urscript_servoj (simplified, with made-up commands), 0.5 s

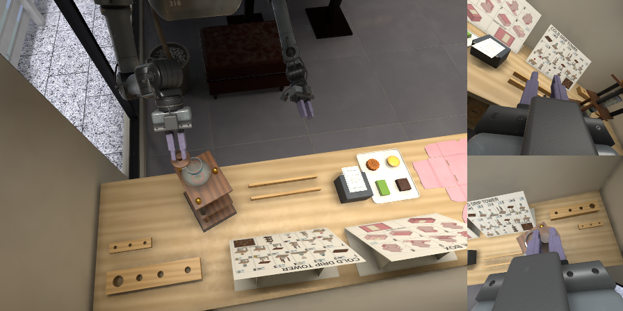R joints 28 6 -24 118 -13 -100 37, 574 -108 514, 71 -1 -71, -1 -100 0, 16. L joints -47 14 11 110 1 18 45, 341 383 251, 99 2 -13, 7 -89 45, 26. Torso joints 617. Base. Camera 903 -9 1164, -42 7 -90, 15 99 0
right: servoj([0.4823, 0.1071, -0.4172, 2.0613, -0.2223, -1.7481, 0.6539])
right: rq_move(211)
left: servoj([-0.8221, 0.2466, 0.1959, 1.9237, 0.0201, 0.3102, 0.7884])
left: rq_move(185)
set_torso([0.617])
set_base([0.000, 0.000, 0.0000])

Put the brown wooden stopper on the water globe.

right: servoj([0.5225, 0.1142, -0.5084, 1.9919, -0.2135, -1.7088, 0.7314])
right: rq_move(255)
left: servoj([-0.8212, 0.2479, 0.1964, 1.9238, 0.0193, 0.3089, 0.7892])
